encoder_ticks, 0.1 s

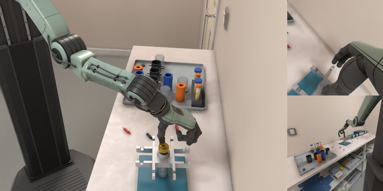R joints -15 43 54 29 -74 -55, 736 280 147, 1 -1 -100, 39 92 -1, 69, tips 23 7 149, 31 95 150, 9 95 150, -13 49 79. Torso joints 816. Base. Camera 1317 -232 883, -68 44 -58, 54 84 0
1883,2532,2659,2378,1208,1421,69,23,7,149,31,95,150,9,95,150,-13,49,79,816,0,0,2048

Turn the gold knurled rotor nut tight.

1882,2517,2690,2386,1194,1425,56,21,21,149,31,94,150,9,95,150,-13,49,80,816,0,0,2049
